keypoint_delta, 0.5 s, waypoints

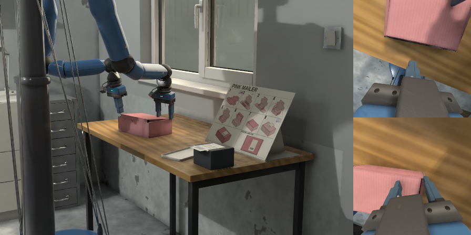R -57 460 2531, 2 98 20, 87 9 -49, 60. L -270 425 2474, 15 98 15, 70 0 -71, 0. Base. Camera 1312, 0 18 98, 100 0 0

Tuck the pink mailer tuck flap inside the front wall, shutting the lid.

R481517508530511483522491485 L498499502498500500498499500 B500500500
